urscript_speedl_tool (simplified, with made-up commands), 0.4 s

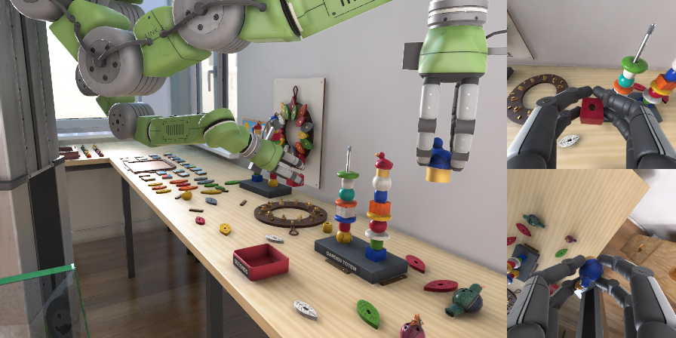R 231 83 457, 0 100 0, -42 0 -91, 17, tips 18 -15 144, 18 18 145, -18 12 144, -18 -17 145. L 113 222 958, 75 50 43, 50 -1 -87, 0, tips 18 8 143, 18 -7 142, -18 -21 146, -18 23 147. Base. Camera 1191, 0 22 98, 100 -1 0

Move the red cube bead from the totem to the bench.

right: speedl(in_tool([0.000, 0.000, 0.000, 0.00, 0.00, 0.00]), a=5)
right: rq_move(250)
right: set_thumb([0.000, 0.000, 0.000])
right: set_index([0.000, 0.000, 0.000])
right: set_middle([0.000, 0.000, 0.000])
right: set_ring([0.000, 0.000, 0.000])
left: speedl(in_tool([-0.218, -0.103, -0.005, -0.08, 0.00, 0.05]), a=5)
left: rq_move(255)
left: set_thumb([0.000, 0.000, 0.000])
left: set_index([0.000, 0.000, 0.000])
left: set_middle([0.000, 0.000, 0.000])
left: set_ring([0.000, 0.000, 0.000])
set_base([0.000, 0.000, 0.000])
